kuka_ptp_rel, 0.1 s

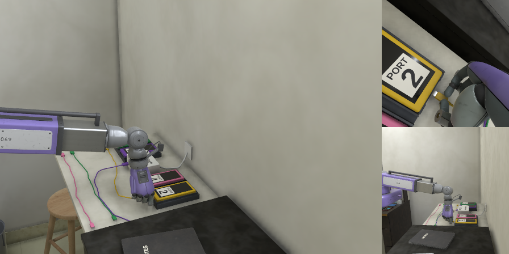R joints 6 80 109 -12 -78 89, 646 -82 22, 4 42 -91, -4 -90 -42, 0, tips 18 37 105, 20 56 102, 7 32 70, -8 28 65, -17 31 57. Torso joints 704. Base. Camera 263 -1152 781, 42 82 -39, 89 -45 3

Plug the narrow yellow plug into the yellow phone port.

PTP_REL {A1 -0.01, A2 0.02, A3 1.1, A4 0.00, A5 -0.03, A6 0.01}
